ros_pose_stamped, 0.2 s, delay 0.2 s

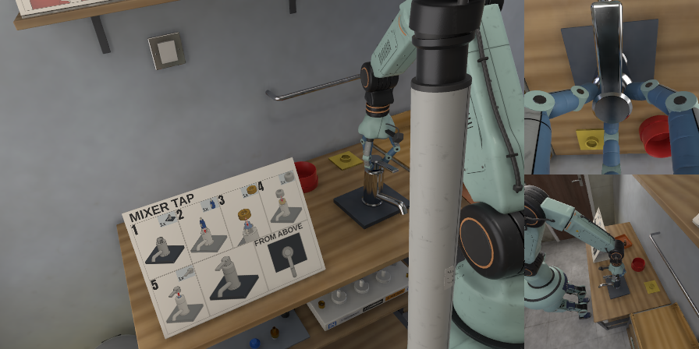R 447 -118 160, -3 0 -100, 54 84 -2, 33, tips 0 -25 145, 22 13 146, -21 11 145. Base. Camera -293 495 777, 78 -28 -56, -41 -91 -11
pose: {position: {x: 0.4471, y: -0.1177, z: 0.1603}, orientation: {x: -0.280, y: -0.960, z: 0.005, w: 0.012}}
gripper: {position: 0.0332}
thumb: {thumb_x: 0.0000, thumb_y: -0.0247, thumb_z: 0.1454}
index: {index_x: 0.0219, index_y: 0.0129, index_z: 0.1456}
middle: {middle_x: -0.0207, middle_y: 0.0114, middle_z: 0.1455}
base: {forward: 0.0000, left: 0.0000, turn_left: 0.000}

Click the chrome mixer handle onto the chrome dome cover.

pose: {position: {x: 0.4461, y: -0.1174, z: 0.1497}, orientation: {x: -0.280, y: -0.960, z: 0.005, w: 0.013}}
gripper: {position: 0.0183}
thumb: {thumb_x: 0.0000, thumb_y: -0.0042, thumb_z: 0.1358}
index: {index_x: -0.0053, index_y: -0.0031, index_z: 0.1297}
middle: {middle_x: 0.0062, middle_y: -0.0036, middle_z: 0.1294}
